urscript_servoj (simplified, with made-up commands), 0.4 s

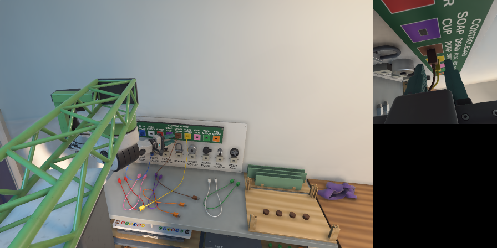R joints -51 79 115 98 -65 22 -98, 869 -175 260, 56 -83 -1, 0 -2 100, 30. Torso joints 536. Base. Camera -387 -212 930, 91 -4 -42, -4 -100 0
servoj([-0.8912, 1.3811, 2.0109, 1.7047, -1.1386, 0.3902, -1.7140])
rq_move(174)
set_torso([0.536])
set_base([0.000, 0.000, 0.0000])

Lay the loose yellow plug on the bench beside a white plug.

servoj([-1.1140, 1.1308, 1.8396, 1.8967, -1.3001, -0.0189, -1.2452])
set_base([0.000, 0.000, 0.0001])
